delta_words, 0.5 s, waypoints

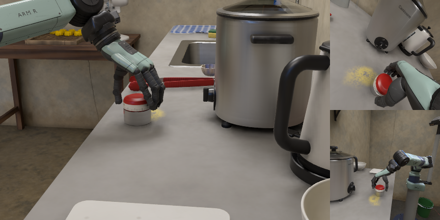R -64 293 907, 0 100 0, 95 0 -30, 74, tips 15 2 124, 21 91 126, 4 91 125, -12 92 122, -28 94 108. Camera 1254, 0 33 94, 100 1 0

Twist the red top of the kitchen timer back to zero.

R right 1 tipright 1 close 32t500511500i500488500m500487500r500485500l500484502
